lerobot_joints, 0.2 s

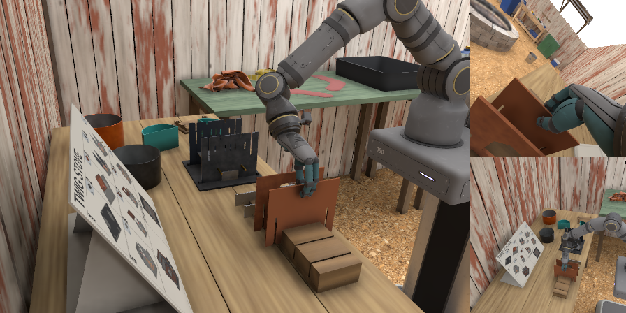R joints 2 42 -3 90 56 66 -126, 498 109 129, 0 18 -98, 0 98 18, 5, tips 13 30 105, 18 48 105, 3 47 105. Torso joints 586. Base. Camera 880 679 497, -34 -85 -41, -93 36 3
{"j1.pos": 1.6, "j2.pos": 42.1, "j3.pos": -2.7, "j4.pos": 90.2, "j5.pos": 55.6, "j6.pos": 66.3, "j7.pos": -126.4, "grip.pos": 6, "thumb_x.pos": 12.9, "thumb_y.pos": 30.4, "thumb_z.pos": 104.5, "index_x.pos": 17.8, "index_y.pos": 48.4, "index_z.pos": 105.2, "middle_x.pos": 3.3, "middle_y.pos": 46.9, "middle_z.pos": 105.2, "t1.pos": 585.9, "forward.pos": 0.0, "left.pos": 0.0, "turn_left.pos": 0.0}

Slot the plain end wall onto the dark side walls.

{"j1.pos": 1.6, "j2.pos": 42.1, "j3.pos": -2.7, "j4.pos": 90.2, "j5.pos": 55.6, "j6.pos": 66.3, "j7.pos": -126.4, "grip.pos": 0, "thumb_x.pos": 12.9, "thumb_y.pos": 34.4, "thumb_z.pos": 104.5, "index_x.pos": 17.8, "index_y.pos": 43.4, "index_z.pos": 105.2, "middle_x.pos": 3.3, "middle_y.pos": 41.9, "middle_z.pos": 105.2, "t1.pos": 586.0, "forward.pos": 0.1, "left.pos": -0.2, "turn_left.pos": 0.0}
